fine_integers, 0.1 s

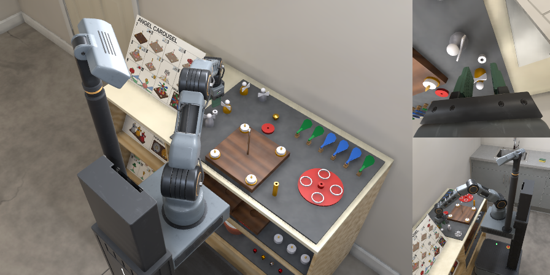R 515 292 94, 0 -1 -100, 26 97 -1, 36. Base. Camera -457 -639 1421, 46 46 -76, 69 -72 -2
51519,29232,9350,4050,31152,-144,3623,0,0,0

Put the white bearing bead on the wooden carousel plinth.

51696,29370,5138,5671,30875,-17,3623,2,0,1
